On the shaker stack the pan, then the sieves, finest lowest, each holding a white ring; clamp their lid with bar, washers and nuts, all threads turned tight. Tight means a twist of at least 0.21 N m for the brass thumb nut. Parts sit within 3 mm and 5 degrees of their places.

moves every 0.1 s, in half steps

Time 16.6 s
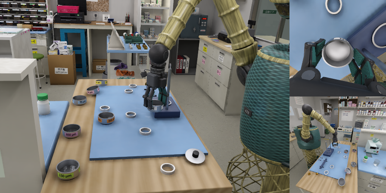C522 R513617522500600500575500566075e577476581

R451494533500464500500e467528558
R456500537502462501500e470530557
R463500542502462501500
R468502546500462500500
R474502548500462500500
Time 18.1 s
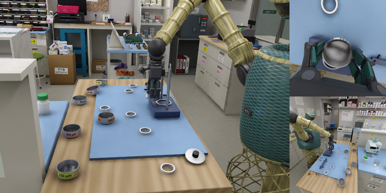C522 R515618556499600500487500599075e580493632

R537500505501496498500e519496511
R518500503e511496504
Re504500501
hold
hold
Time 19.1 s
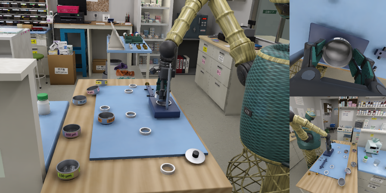C522 R526619557494600500487500599075e588490634

R522516500499500504500
R509516499
R503514499
R502510501
R506504500
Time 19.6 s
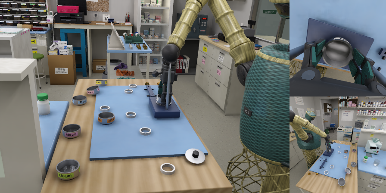C522 R528623557493600499487500599075e587489633

R506502500
R504502500
R501506498501500496500
R498506499501500492500
R496506499502500490500
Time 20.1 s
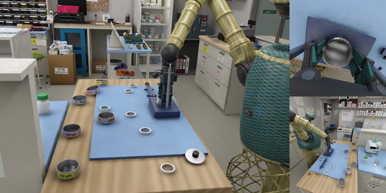C522 R528624557497600500487500599075e586490633

R496506499501500492500
hold
hold
hold
R500502500503500499510
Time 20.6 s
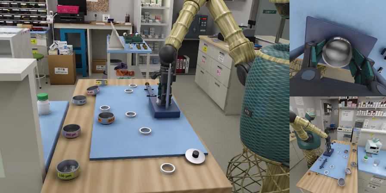C522 R528625557500600500487500599075e584492633

R500502500502500501509
R500502500500500500500
hold
R498490499
R496476499e512498509
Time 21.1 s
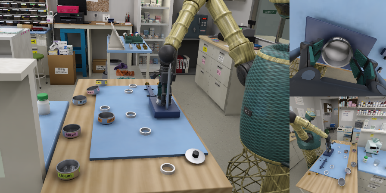C522 R528624557500600500487500599084e584492633

R484470496e508500507
R462474494e490504498
R435484491e471510487
R417492488e455514479
R408494489500500500512e449518477
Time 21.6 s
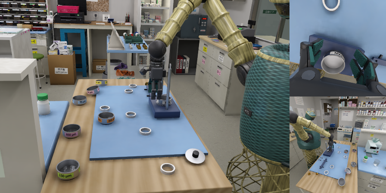C522 R513619555500600500486500599084e579493632

R410496494e452520480
R409500502e454524485
R403502515e453528489
R395504523e452532492
R392504526e452536492
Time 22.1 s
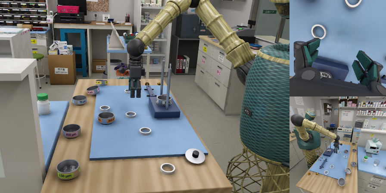C522 R489619558501600500486500599096e566501628

R393504528e453536489
R393504528e452536486
R393504528e451538484
R393504528e451540482
R393504528e451542477
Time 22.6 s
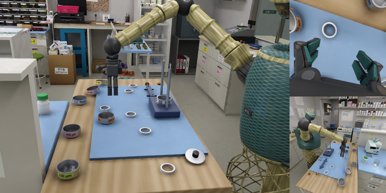C522 R457620566501600500486501599096e552512624

R395504529e450544475
R394504526e449546470
R393504528e446550467
R393506528e446556463
R395510529e445562458
